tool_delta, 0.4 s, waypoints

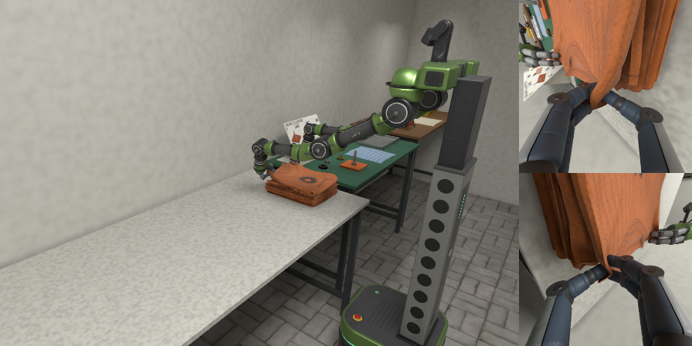R 228 761 2142, -57 62 -55, -28 -77 -58, 0, tips 0 -6 140, 12 8 144, -12 8 144. L 78 761 1955, 37 61 69, -47 77 -43, 0, tips 0 5 141, 12 -9 145, -12 -6 144. Base. Camera 1670, 1 36 93, 100 -3 0

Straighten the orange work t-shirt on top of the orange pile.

R498500500500500500500t500520488i500480490m500481491 L498500499499499501500t500476485i500522489m500520489 B500500500
